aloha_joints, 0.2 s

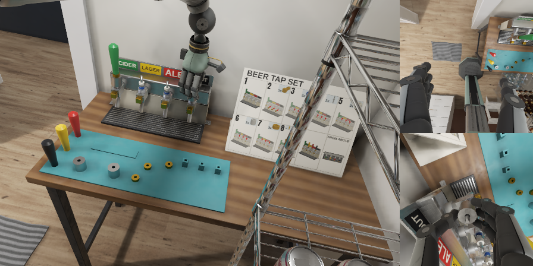R joints 88 34 -120 40 -68 22 -63, 650 -456 184, 0 0 -100, -96 29 0, 30, tips 0 -23 145, 23 17 146, 0 25 147, -23 18 145. L joints 143 19 -128 93 -72 48 -115, 536 144 543, 0 0 -100, 0 -100 0, 126, tips 0 76 145, 23 -74 147, 0 -74 147, -23 -74 147. Torso joints 898. Base. Camera -111 -552 671, 75 5 -66, 17 -98 12
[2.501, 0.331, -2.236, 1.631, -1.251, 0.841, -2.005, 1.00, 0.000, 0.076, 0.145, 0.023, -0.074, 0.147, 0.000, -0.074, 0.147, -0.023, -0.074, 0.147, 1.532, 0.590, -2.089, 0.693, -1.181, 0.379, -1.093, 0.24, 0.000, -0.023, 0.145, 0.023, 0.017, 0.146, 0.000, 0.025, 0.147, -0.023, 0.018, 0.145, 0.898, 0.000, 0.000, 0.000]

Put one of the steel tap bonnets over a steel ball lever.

[2.499, 0.330, -2.237, 1.628, -1.251, 0.842, -2.006, 1.00, 0.000, 0.076, 0.145, 0.023, -0.074, 0.147, 0.000, -0.074, 0.147, -0.023, -0.074, 0.147, 1.488, 0.577, -1.972, 0.613, -1.243, 0.308, -0.742, 0.12, 0.000, -0.016, 0.143, 0.023, 0.016, 0.146, 0.000, 0.015, 0.144, -0.023, 0.017, 0.145, 0.898, 0.000, 0.000, 0.000]
